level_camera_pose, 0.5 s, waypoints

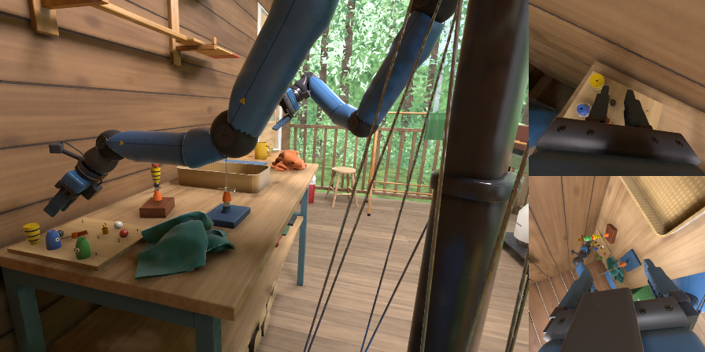R 24 41 1131, -69 62 -38, 47 78 42, 94. L -515 258 688, -70 71 -1, -2 0 100, 29. Base. Camera 348, 0 24 97, 100 -2 0
R506510533431562462547578542094 L371564422430571499498500600029 B500500500

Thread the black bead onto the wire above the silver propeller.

L370579422430571499498500600029
